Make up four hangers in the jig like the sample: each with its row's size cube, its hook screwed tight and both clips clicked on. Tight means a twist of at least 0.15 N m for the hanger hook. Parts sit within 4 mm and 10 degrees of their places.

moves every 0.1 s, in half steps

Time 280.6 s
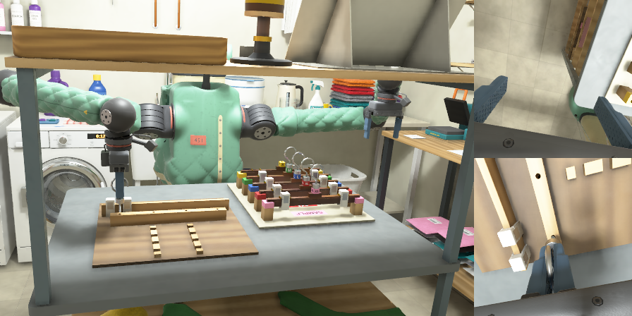C515 R427602515500600500526500404004e322543586 L635577626500600500404500474110e661575737

R533450531500498500500e524466493
R560466553
R576478565500496500500
R579484569e545474474
R581488573501496498500e550468474
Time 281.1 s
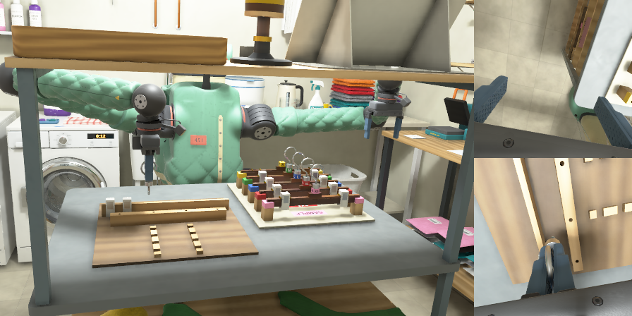C515 R446595530499600500529500404004e330535583 L635577625500600500403500474110e661575737

R581488573501496498500e555470473
R581488573501496498500e558472472
R581486570501496498500e562470472
R582486571500496500500e568468470
R583488574500496500500e574468471
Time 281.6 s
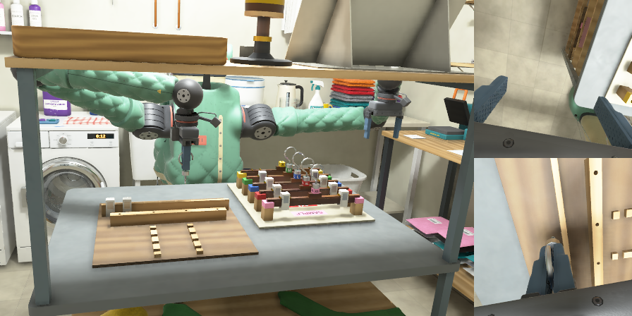C515 R469592549499600499533500405004e344526577 L635577626500600500403500474110e661575737

R581488573501496498500e578468473
R581486573501496498500e581468475
R579486569e583470476
R581488570501496498500e588470479
R581486573e592470481
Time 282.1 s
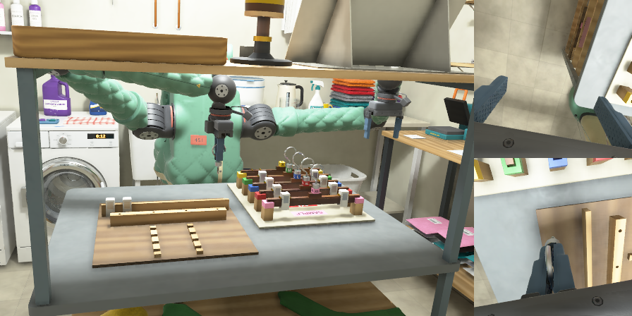C515 R493589569500600500536500407004e365516572 L635577626500600500403500474110e661574737

R581486573500496500500e595472483
R581486570500496500500e598474486
R582486571501496498500e600474490
R580486572501496498500e600476495
R580488572501496498500e603478498
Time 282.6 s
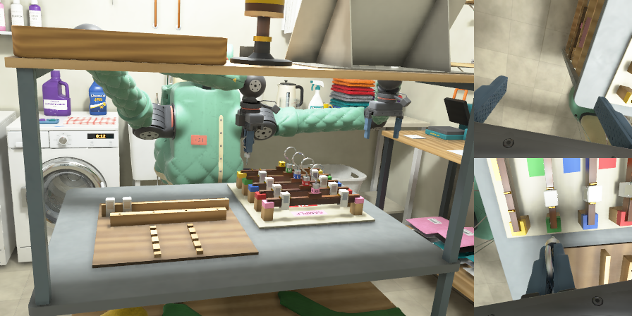C515 R515586588500600500539500408004e390507570 L635577626500600500403500474110e661574737

R582488571500496500500e606480500
R583486574500496500500e609482504
R581486573501496498500e606484509
R579488569499496497500e603486512
R569494562e594492511
